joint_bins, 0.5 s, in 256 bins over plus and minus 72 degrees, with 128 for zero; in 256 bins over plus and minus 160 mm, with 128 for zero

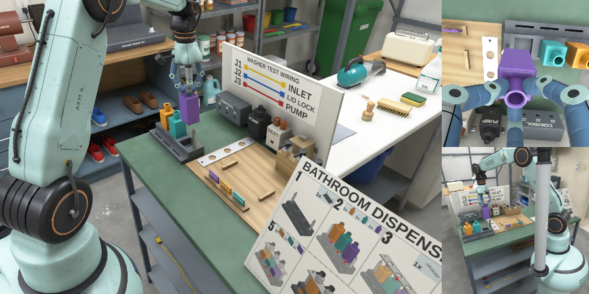R joints -17 24 82 -2 71 -33, 514 150 248, -1 -1 -100, 64 77 -2, 17, tips 0 -16 145, 15 8 145, -14 8 144. Torso joints 319. Base. Camera -121 -491 679, 63 51 -59, 63 -78 1

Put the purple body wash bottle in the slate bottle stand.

126 136 138 128 110 131 3 128 128 128 128 128 128 128 128 128 128 128 128 128
